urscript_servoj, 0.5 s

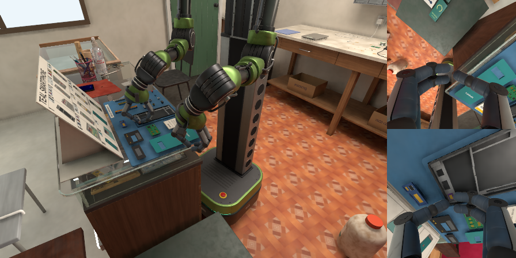R joints -30 5 90 -37 -67 -111, 535 -25 17, 14 8 -99, -87 49 -8, 7, tips 0 -13 129, 12 12 132, -12 10 130. L joints 16 8 95 40 -95 104, 525 276 58, 0 0 -100, 40 -92 0, 4, tips 0 11 129, 12 -10 131, -12 -10 131. Torso joints 787. Base. Camera 862 657 501, -54 -60 -59, -73 69 -3
servoj([-0.5290, 0.0954, 1.5640, -0.6405, -1.1768, -1.9460]) # right
rq_move(242) # right
set_thumb([0.000, -0.013, 0.129]) # right
set_index([0.012, 0.012, 0.132]) # right
set_middle([-0.012, 0.010, 0.130]) # right
servoj([0.2791, 0.1402, 1.6555, 0.6933, -1.6576, 1.8181]) # left
rq_move(246) # left
set_thumb([0.000, 0.011, 0.129]) # left
set_index([0.012, -0.010, 0.131]) # left
set_middle([-0.012, -0.010, 0.131]) # left
set_torso([0.787])
set_base([0.000, 0.000, 0.0000])

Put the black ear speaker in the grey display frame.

servoj([-0.5761, -0.0566, 1.7892, -0.6750, -1.2672, -1.9936]) # right
rq_move(234) # right
set_thumb([0.000, -0.014, 0.130]) # right
set_index([0.012, 0.014, 0.131]) # right
set_middle([-0.012, 0.012, 0.130]) # right
servoj([0.2792, 0.1386, 1.6586, 0.6934, -1.6584, 1.8187]) # left
set_thumb([0.000, 0.011, 0.130]) # left
set_base([0.000, 0.000, -0.0001])
